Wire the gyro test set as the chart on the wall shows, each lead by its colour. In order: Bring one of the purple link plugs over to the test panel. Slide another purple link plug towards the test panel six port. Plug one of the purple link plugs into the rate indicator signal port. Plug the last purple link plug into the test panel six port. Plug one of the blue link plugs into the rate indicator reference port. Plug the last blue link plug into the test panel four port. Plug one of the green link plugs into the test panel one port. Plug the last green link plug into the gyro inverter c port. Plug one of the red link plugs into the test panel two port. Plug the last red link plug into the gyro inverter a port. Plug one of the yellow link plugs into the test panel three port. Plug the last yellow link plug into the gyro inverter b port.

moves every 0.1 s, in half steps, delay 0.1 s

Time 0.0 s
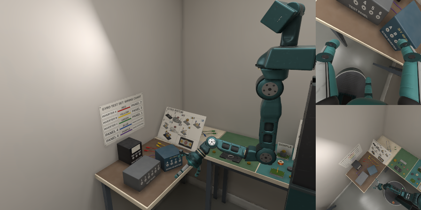C518 R537687499455581537564500577148t500416653i573542653m427542653e634642463

hold
Rt500508503i497498502m503498502
Rt500538510i483490507m517490507
Rt500571507i464479510m536479510
Rt500593489i453473508m547473508
Rt500580475i457475502m543475502
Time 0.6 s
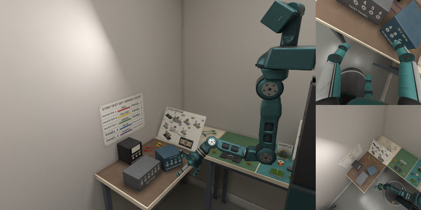C518 R537687499455581537564500577061t500484661i543525662m457525662e634642463

Rt500547478i473485499m527485499
Rt500518489i488493499m512493499
Rt500505496i495497499m505497499
Rt500506495
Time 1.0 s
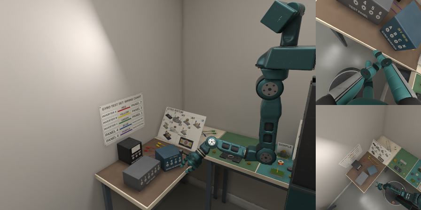C518 R537687499455581537564500577031t500530640i518510662m482510662e634642463

R493492496509492502500
R481480489523478504500
R474474484533468504500
R470472483539462507500
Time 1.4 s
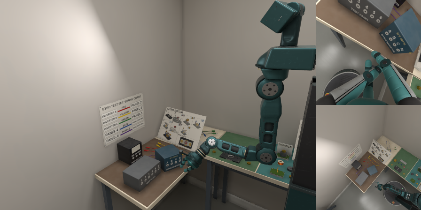C518 R534684497450576541556492583030t500535635i515509661m485509661e634642464

R472472484542462506500
R475474487542462506500
R478476486540462505500
R478478486541462503500
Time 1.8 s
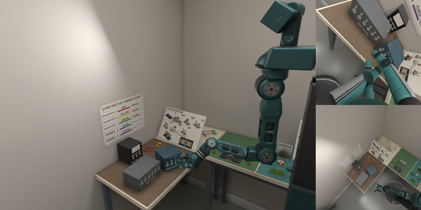C518 R528678495435561546532468589031t500535635i516509661m484509661e634642464

R478478489541464503500
R478480489543464502500
R479480490543464502500
R481480492544464503500
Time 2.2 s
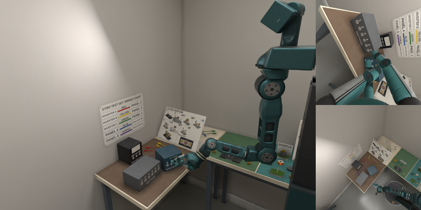C518 R522672492420543542507438578031t500535635i516509661m484509661e633642465

R481480492544464503500
R479482490543464502500
R481482492544464500500
R481482492544464500500
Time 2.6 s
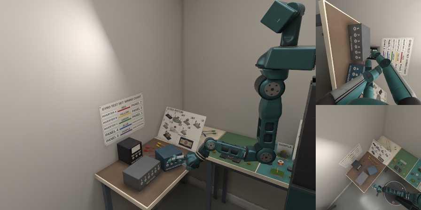C518 R518668489410530530490416554031t500535635i516509661m484509661e632642465

R481480492544466500500
R481480492544466500500
R481480492544466500500
R481482495544464498500
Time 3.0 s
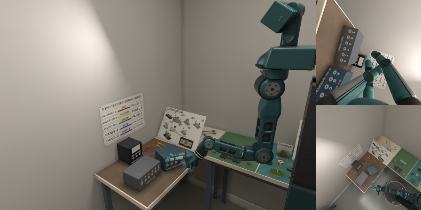C518 R514664487404523517482405525031t500535635i516509661m484509661e629642466

R481482495544466498500
R481480495545466499500
R481480492547466497500
R481480492545466496500
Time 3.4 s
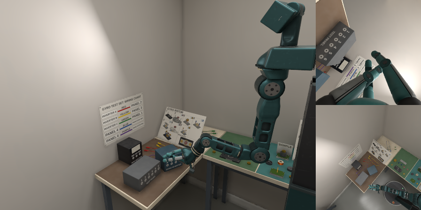C518 R510660486402522499479403487031t500535635i516509661m484509661e624642467

R481480492545466496500
R480480493545466496500
R480480493544466495500
R481480492544466495500
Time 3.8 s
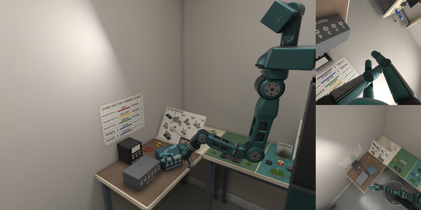C518 R505656483406529481485416447031t500535635i516509661m484509661e618641469

R481480492544468495500
R481480492546468495500
R479478490545466493500
R479478490546466492500
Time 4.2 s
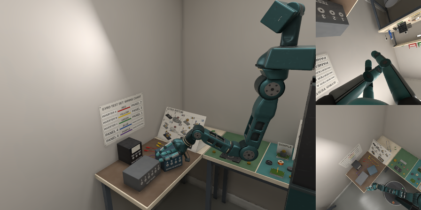C518 R501651481414542470498439421031t500535635i516509661m484509661e610640470

R479480490546468492500
R479480490545468490500
R479478490545468490500
R479476490546468489500
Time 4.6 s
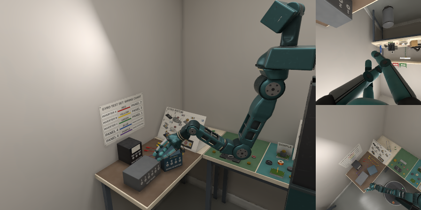C518 R498648479424556467513464408031t500535635i516509661m484509661e601638471

R478476489546468489500
R476478488544468488500
R476478488544470485500
R476476488545470483500
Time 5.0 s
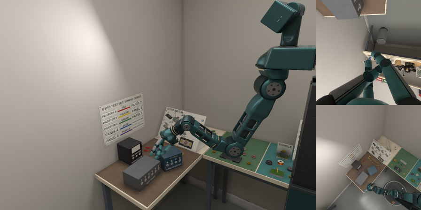C518 R493644477437573472534493406031t500535635i516509661m484509661e591633470

R475474487545470483500
R476474485544470482500
R476474485544470479500
R473474485542470478500
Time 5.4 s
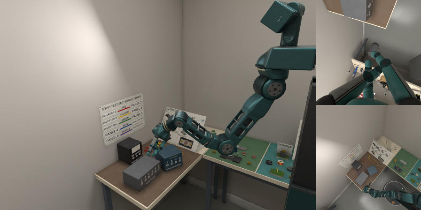C518 R489639475453587486554517418031t500535635i516509661m484509661e579627466

R472474484540472474500
R470472483539472472500
R467470483539472470500
R467472483537474468500
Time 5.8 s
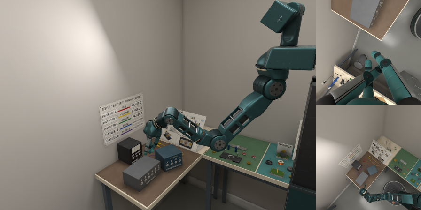C518 R482633472475596509577525441031t500535635i516509661m484509661e566616461

R467472483535476464500
R470472483529478462500
R479478488520486470500
R493490496507494485500
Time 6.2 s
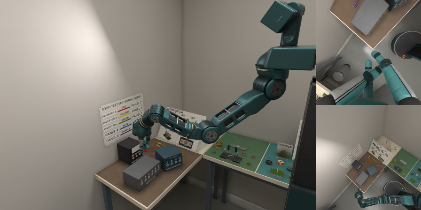C518 R477627469497596527590515458031t500535635i516509661m484509661e555599455

hold
hold
hold
hold
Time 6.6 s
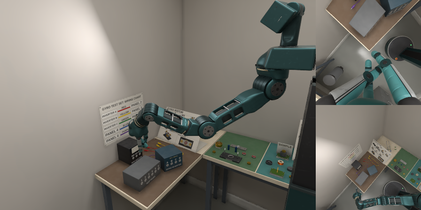C518 R477627469498596527590513459031t500535635i516509661m484509661e554598455

B500500498
B500500487
B500500470
B500500455
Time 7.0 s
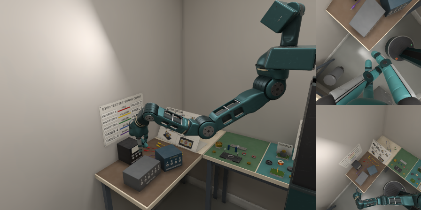C518 R477627475499596528589513455031t500535635i516509661m484509661e554598458

R501500506 B500500451
R501500506 B500500459
B500500478
B505500493
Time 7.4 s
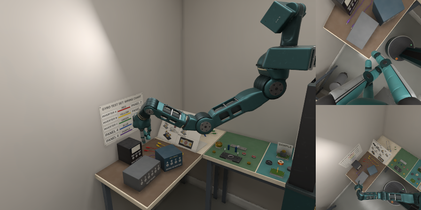C518 R481627495502596527583513446031t500535635i516509661m484509661e555598469

R498500492 B516500499
B530500498
B542500496
B553500494
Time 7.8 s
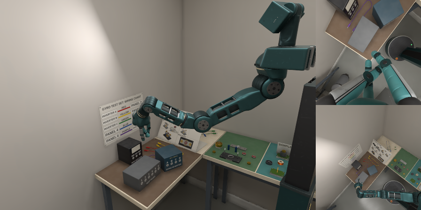C518 R476626500502596528583514445031t500535635i516509661m484509661e548598477

B560500492
B562500492
B560500492
B556500493
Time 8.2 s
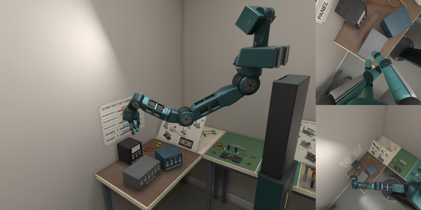C518 R456627526503596527581513443031t500535635i516509661m484509661e531598498

B548500493
B537500495
B524500497
R506496494502500501500
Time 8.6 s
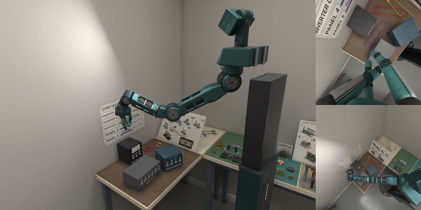C518 R446628540504596527581513442031t500535635i516509661m484509661e520598512

hold
hold
hold
hold
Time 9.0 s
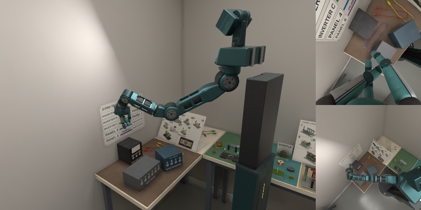C518 R447626540503596528580514442031t500535635i516509661m484509661e520599512

hold
hold
hold
hold
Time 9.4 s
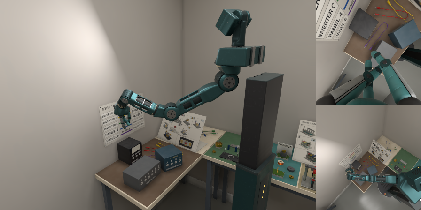C518 R446627541504596527580513442031t500535635i516509661m484509661e520599511

hold
R500506500e500508500
R498520504e500518500
R499532502e500530500
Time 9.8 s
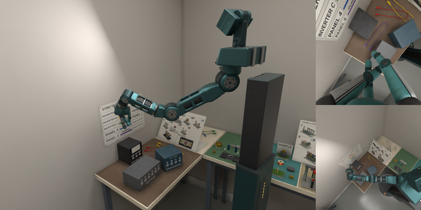C518 R446629540503596527580514442031t500535635i516509661m484509661e520600511

R500540500e500538500
R501548498e503546499
R501552498e502548501
R502550501e502546501
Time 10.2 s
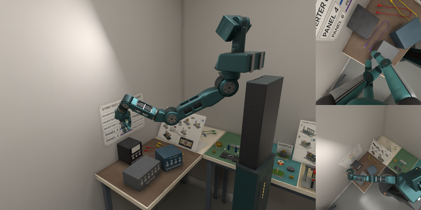C518 R446637540503596527580514442031t500535635i516509661m484509661e520609511

R501542503e500542500
R499540502e500540500
R500540500e500542500
R501542498e500542500
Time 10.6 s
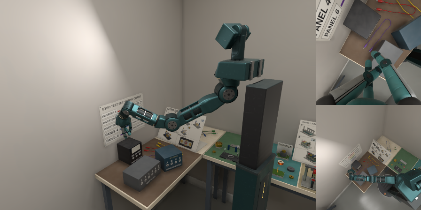C518 R446648540504596527580514442031t500535635i516509661m484509661e520618511

R501540498e500542500
R500540500e500542500
R499544502e500542500
R499540502e500540500
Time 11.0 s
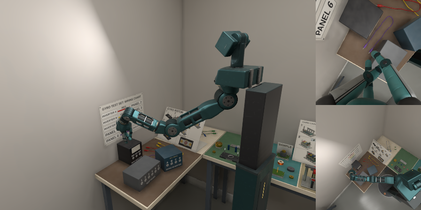C518 R446657540503596527580514442031t500535635i516509661m484509661e520627511

R500540500e500542500
R500542500e500544500
R501544498e500546500
R500542500e500544500
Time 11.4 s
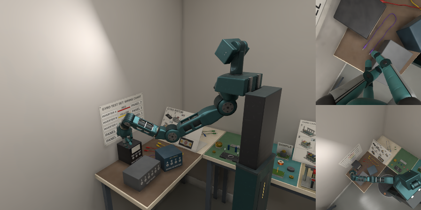C518 R446666540504596527580514442031t500535635i516509661m484509661e520637511

R500538500e500542500
R502528501e497534501
R502516501e497520501
R500504500
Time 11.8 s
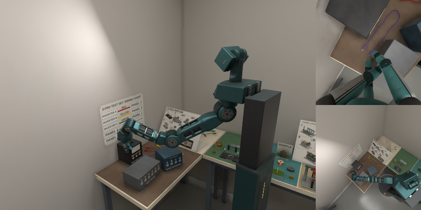C518 R447672540504596527580514442031t500535635i516509661m484509661e520644511

hold
hold
hold
R499520497
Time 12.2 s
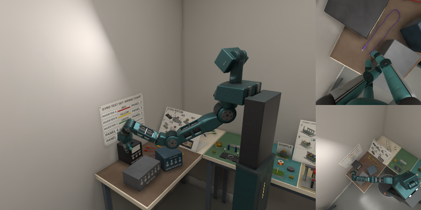C518 R446672540503596527580514442031t500535635i516509661m484509661e520644511

R498542495
R498560495
R498570495500498500500
R498582495
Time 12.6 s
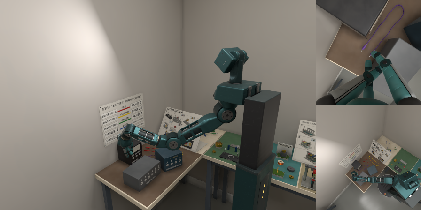C518 R446683539504596527581513442031t500535635i516509661m484509661e522647511

R499588497
R501582498
R500570500
R500554500
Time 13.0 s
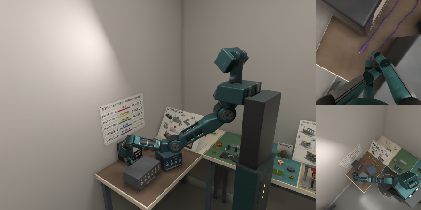C518 R446701539504596527581513443031t500535635i516509661m484509661e524650510

R500540500
R500522500
hold
R500500500
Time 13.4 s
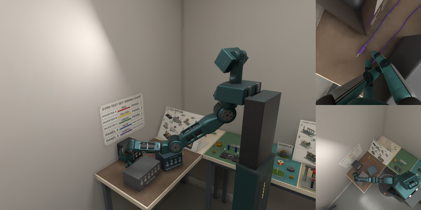C518 R446706539503596527581513443031t500535635i516509661m484509661e524650511

hold
R503500499
R508500493
R517500486
R518500487
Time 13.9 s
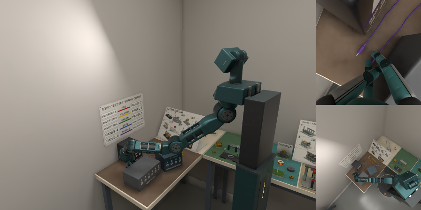C518 R448706537503596527581514443031t500535635i516509661m484509661e526653510

R515498490
R514500492t500499501
R514502492
R515504490t500503497
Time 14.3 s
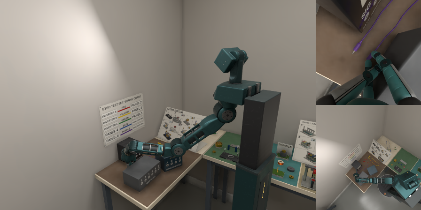C518 R450705536503596527581514443027t500531639i516509661m485509661e529656509

R517504489
R521506486t500506494
R525506484t500506494
R528506481t500506495
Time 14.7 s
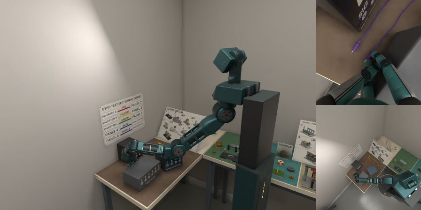C518 R451705535504596527580513441026t500529640i516509661m486508661e529657509

R528506481t500507494m499501501
R528506481t500508493i498499500
R529506480t500511489
R530508478t500511490i499500500
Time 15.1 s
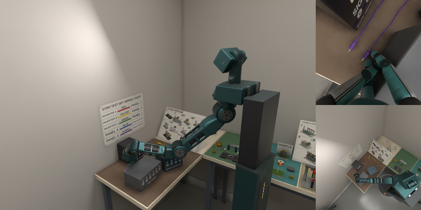C518 R453705533504596526580513441023t500527642i514508661m486508662e531659508

R530508478t500512489i501501500m498501501
R530508478t500513488i502501501
R533508477t500514487i503502501m499501500
R533508477t500515485i503502501m501499499
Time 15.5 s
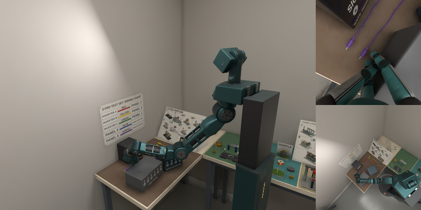C518 R455705532504596526580513442024t500527642i515509662m486508662e533661507

R533510477t500516484i503502501
Rt500517483i503502501m496502501
Rt500520479i504502501m493504502
Rt500521478m493504502
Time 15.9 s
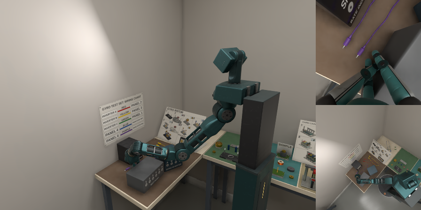C518 R457705531503596526580513442026t500528641i518510663m486508661e535663506

Rt500522477m494503501
R516506488t500522476
R497506501m499500500
R478504515t500521476i499500500m502499500
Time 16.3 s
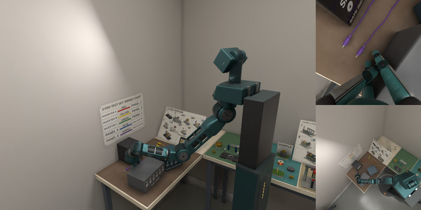C518 R455706532504596527581513443037t500537633i519511663m481511662e534662507

R478490515m503498499
R489472508t500513482
R500450500t500507489
R502426496t500505492
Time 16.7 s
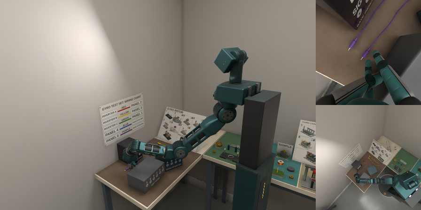C518 R453701534503596528581514443041t500548621i518511663m485509661e531659508

R504412497t500503495
R505412496t500502497
R504442497t500491513
Rt500488515
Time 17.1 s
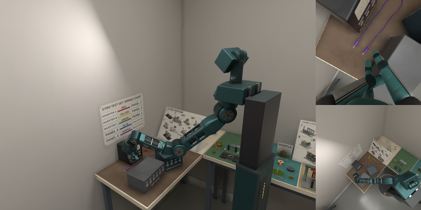C518 R454685533503596528581514443042t500549619i518511663m484509661e528655507

R499500502t500489513
Rt500493508
Rt500495505
R500500500
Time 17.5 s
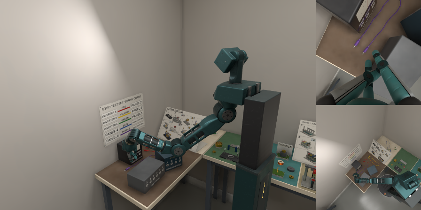C518 R454685533503596527581513443034t500536634i518511663m484509661e528655508

R499498502495502502500
R495496504486506504500
R494492506479510505500
R496492507475512504500
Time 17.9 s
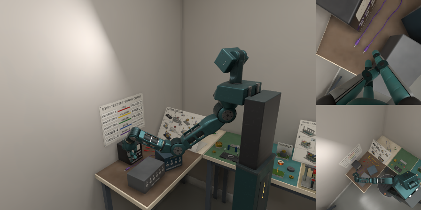C518 R453684534502599517578509438033t500535635i518511663m484509661e527654510

R496492507475514504500
R496494507475514504500
R496494507479510505500
R498496504
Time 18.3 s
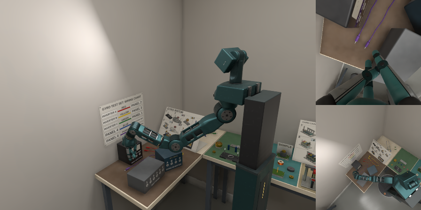C518 R452683535500600501572501431033t500535635i518511663m484509661e525651515

hold
R499500497498500499500
R500500500
hold
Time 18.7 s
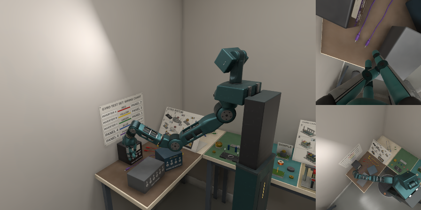C518 R452683534500600500572500431033t500535635i518511663m484509661e525651516

Rt500496504m498501501
Rt500472519i513507501m484509502
Rt500440527i534519498m464521499
Rt500413520i543525494m451528493
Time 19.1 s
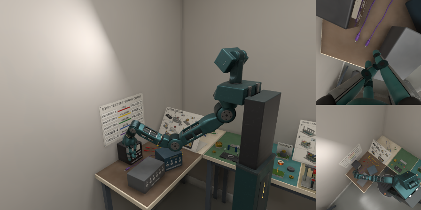C518 R452683535500600500572500431033t500508653i528516664m471517663e525651516

Rt500413501i541523490m456525489
Rt500442493i530518490
Rt500467490
Ri509505496
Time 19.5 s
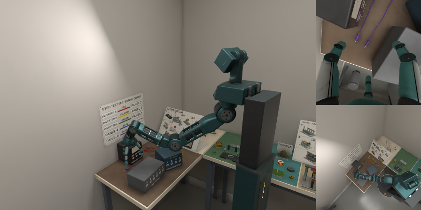C518 R452683535500600500572500431147t500419654i571541654m428542653e525651516

Ri503502498
Rt500504499i497498499m504498500
R500502500t500511499i491495499m509495500
R500504500t500513500i490494500m510494500
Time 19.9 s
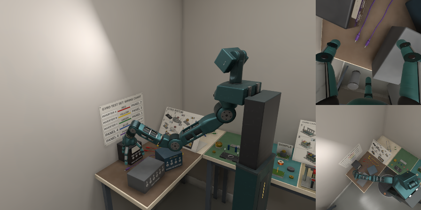C518 R452683535500600500572500431141t500422653i568539653m432539653e525651516

R500506500t500510500i490494500m510494500
R500508500t500506500i490494500m510494500
R500508500t500504500i490494500m510494500
R500508500t500504500i490494500m510494500
